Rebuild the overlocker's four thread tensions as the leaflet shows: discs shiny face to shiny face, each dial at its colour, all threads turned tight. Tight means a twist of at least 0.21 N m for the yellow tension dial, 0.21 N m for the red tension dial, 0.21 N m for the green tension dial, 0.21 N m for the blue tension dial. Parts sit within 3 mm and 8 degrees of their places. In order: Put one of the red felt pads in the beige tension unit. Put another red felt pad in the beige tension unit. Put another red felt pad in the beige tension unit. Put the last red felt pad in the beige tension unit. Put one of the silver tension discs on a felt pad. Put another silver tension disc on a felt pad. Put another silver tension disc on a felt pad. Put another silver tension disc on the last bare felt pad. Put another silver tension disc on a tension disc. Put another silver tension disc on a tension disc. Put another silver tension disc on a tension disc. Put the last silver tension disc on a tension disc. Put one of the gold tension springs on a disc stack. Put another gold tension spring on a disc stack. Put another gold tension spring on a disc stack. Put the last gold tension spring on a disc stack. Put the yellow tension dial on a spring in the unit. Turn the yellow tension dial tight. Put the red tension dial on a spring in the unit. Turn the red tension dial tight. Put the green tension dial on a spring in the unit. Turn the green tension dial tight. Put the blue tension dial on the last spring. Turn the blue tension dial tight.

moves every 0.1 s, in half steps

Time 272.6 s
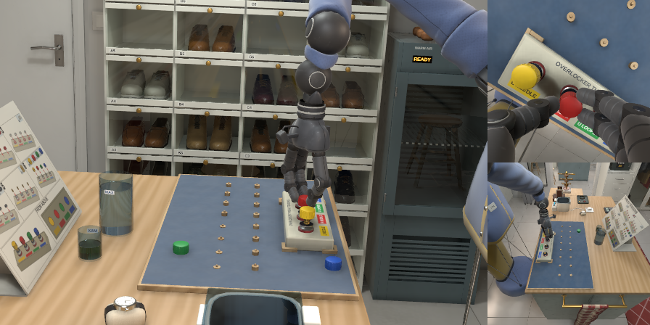C516 R541626621500600500457500591021t500477676i515519677m485523678e559483711

R501496496500596500500
R501496496500598500500e497512509
R501496496501598502500
R501496496501596502500e498510507
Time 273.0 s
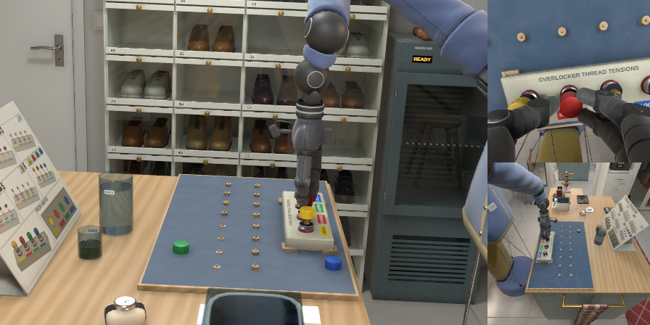C516 R540626621500600500529500596021t500478676i515519677m485523678e559485713

R501496496500596500500
R501496496500598500500i500486495m500481493e499512511
R501496496501598502500
R501496496501596502500e500510508
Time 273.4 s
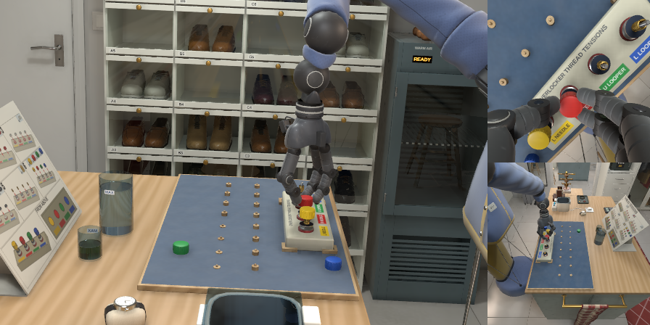C516 R540626622500600500585500552021t500478676i515520677m485523678e558486714

R500498494500596500500
R500496494500598500500e499512511
R498496494501598502500
R498498494501596502500e498512509
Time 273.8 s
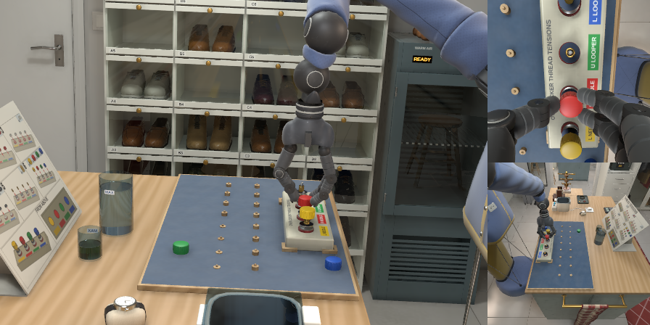C516 R540626622500600500598500482021t500478676i515520677m485523678e558488715

R498496494501596502500
R498496494501598502500e501508510
R498498494501598502500
R498496494501598502500e501508510
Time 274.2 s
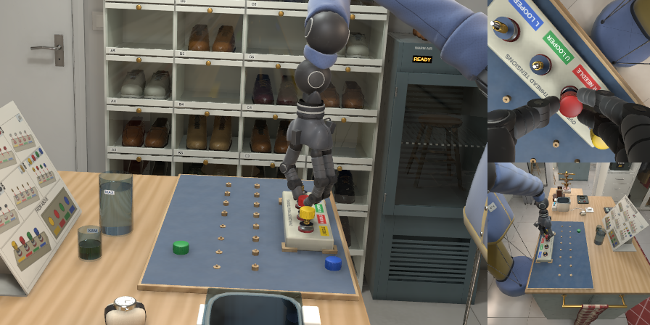C516 R541626623500600500562500421021t500478676i515519677m485522678e558490716

R498496494501596502500
R498498494501596502500e499508511
R496498495501598502500
R497496497501598502500e501508510
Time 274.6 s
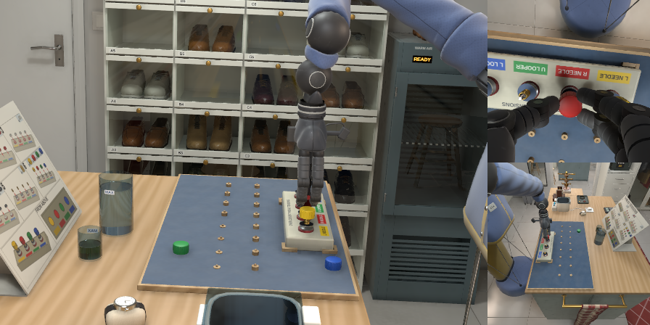C516 R541626622500600500494500400021t500477676i515519677m485522678e557491717

R497498497501596502500
R497498497501598502500e500508508
R497496497501598502500
R499498496501596502500e500508508
